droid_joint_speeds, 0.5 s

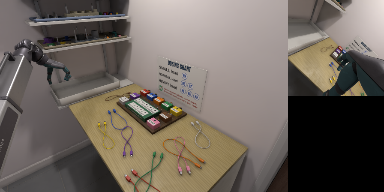R joints -56 114 208 -30 -91 49, 511 539 332, 0 0 -100, 100 0 0, 81, tips 15 -10 122, 18 103 119, 4 69 118, -13 73 121, -28 84 105. Torso joints 604. Base. Camera 268 -426 693, 60 63 -49, 72 -70 -3

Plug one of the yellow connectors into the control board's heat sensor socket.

[0.00, 0.00, 0.000, 0.00, 0.00, 0.00, 0.30, 0.000, 0.000, 0.000, 0.000, 0.000, 0.000, 0.003, -0.017, -0.027, 0.005, -0.028, -0.046, 0.012, -0.052, -0.059, 0.000, 0.000, 0.000, 0.000]
